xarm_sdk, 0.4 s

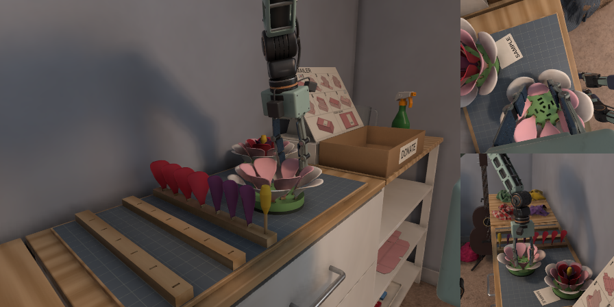R 480 -252 903, 1 -21 -98, -100 0 -1, 53. Base. Camera 75 369 1108, 69 -68 -25, -71 -70 -3
arm.set_servo_cartesian([480.4, -252.0, 903.0, -179.6, -12.4, -90.1])
arm.set_gripper_position(325)
base.move(0.0, 0.0, 0.0)

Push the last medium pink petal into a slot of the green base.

arm.set_servo_cartesian([480.2, -253.0, 900.0, -179.3, -11.1, -90.2])
arm.set_gripper_position(319)
base.move(-0.1, -0.1, 0.0)
